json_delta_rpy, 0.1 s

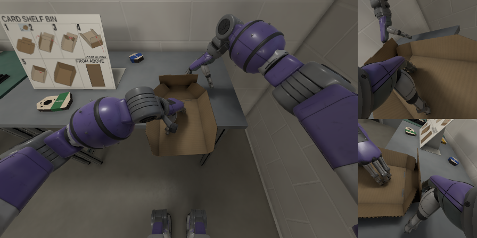R 606 -90 919, -23 -13 -96, 35 91 -21, 96, tips 15 -12 123, 20 108 123, 4 107 125, -12 107 122. L 438 12 875, 3 -1 -100, -85 53 -3, 96, tips 15 13 122, 21 -106 124, 4 -107 125, -12 -107 122. Base. Head 0 55. Camera 165 0 1276, 58 0 -82, 0 -100 0

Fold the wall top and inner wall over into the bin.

{"right": {"position": {"x": -5.1, "y": -0.4, "z": 3.1}, "index": {"index_x": 0.7, "index_y": -1.5, "index_z": 0.7}}, "left": {"grip": 0.93}}
